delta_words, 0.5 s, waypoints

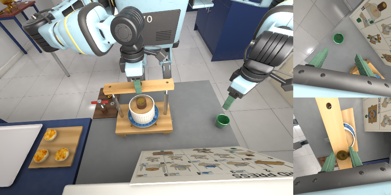R -56 347 342, 0 100 0, 3 0 -100, 38. L 290 407 300, 0 100 0, -81 0 -58, 78. Base. Camera 1340, -6 77 63, 100 8 0

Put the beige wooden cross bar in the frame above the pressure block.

R down 12 close 37 L right 0 B500500500
